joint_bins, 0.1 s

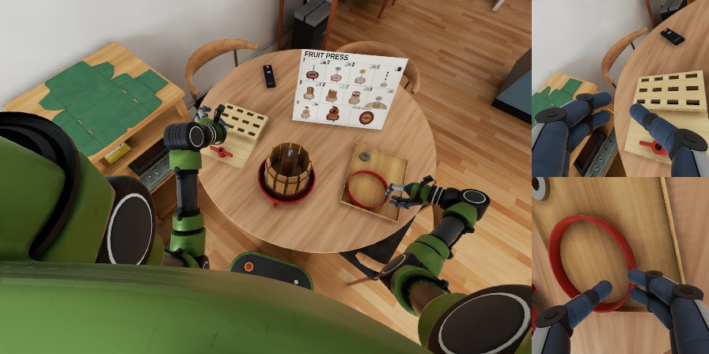R joints 36 16 70 62 -103 79, 523 -354 791, 14 39 -91, -30 -86 -41, 18, tips 0 -18 146, 12 16 146, -12 17 146. L joints 17 -10 132 24 -82 50, 534 339 1005, 78 42 -46, 12 -83 -55, 20, tips 0 19 146, 12 -19 147, -12 -18 147. Torso joints 635. Base. Camera 91 17 1619, 41 12 -90, 29 -96 0

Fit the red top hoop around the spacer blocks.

128 128 128 128 128 128 37 128 128 128 128 128 128 128 128 128 134 130 128 132 127 147 42 128 128 128 128 128 128 128 128 128 128 128 128 128
